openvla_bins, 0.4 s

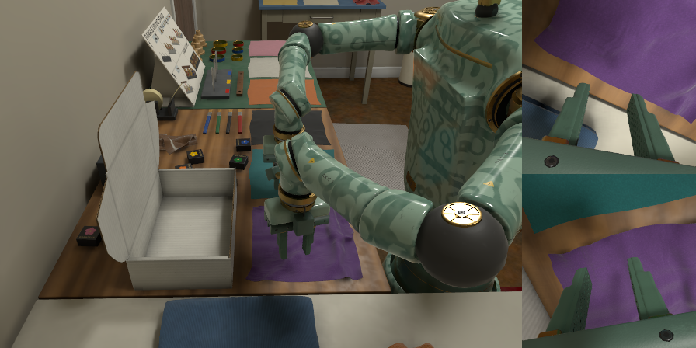R 61 22 967, 0 82 57, 100 0 0, 36. L 66 147 787, 1 82 57, 96 -16 21, 38. Base. Camera 648, 0 -82 -57

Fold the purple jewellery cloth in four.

151 114 123 128 128 128 84 149 119 114 128 169 156 87 128 128 128
